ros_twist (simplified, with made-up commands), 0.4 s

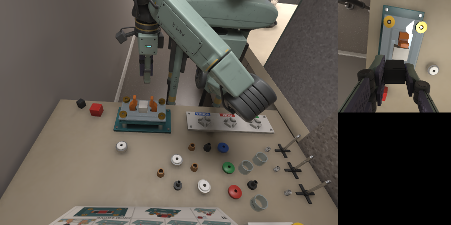R 371 -271 229, 0 -1 -100, 99 15 0, 27. Base. Camera 862 -238 571, -68 8 -73, 2 100 9

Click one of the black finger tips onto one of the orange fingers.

twist: {linear: {x: -0.008, y: 0.026, z: -0.068}, angular: {x: 0.01, y: -0.01, z: -0.26}}
gripper: {position: 0.017}
cmd_vel: {linear: {x: 0.000, y: 0.000}, angular: {z: 0.000}}
